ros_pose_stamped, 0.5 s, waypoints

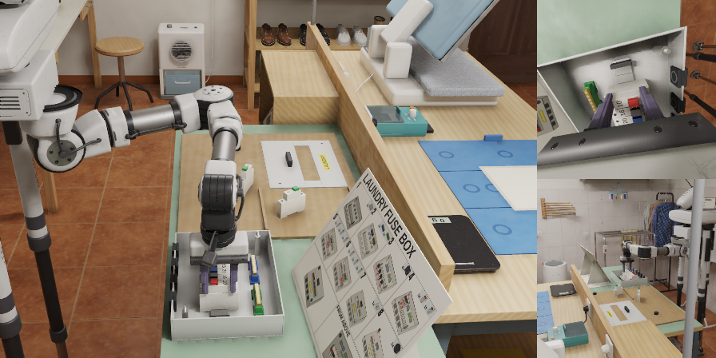R 583 -253 69, 1 0 -100, -100 0 -1, 44. Base. Camera 555 -1221 881, 11 86 -50, 99 -10 4
pose: {position: {x: 0.5831, y: -0.2534, z: 0.0693}, orientation: {x: -0.708, y: 0.706, z: -0.001, w: 0.003}}
gripper: {position: 0.0441}
base: {forward: 0.0000, left: 0.0000, turn_left: 0.000}

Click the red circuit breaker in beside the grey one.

pose: {position: {x: 0.5821, y: -0.2532, z: 0.0733}, orientation: {x: -0.708, y: 0.706, z: -0.002, w: 0.003}}
gripper: {position: 0.0575}
base: {forward: -0.0005, left: 0.0003, turn_left: 0.000}
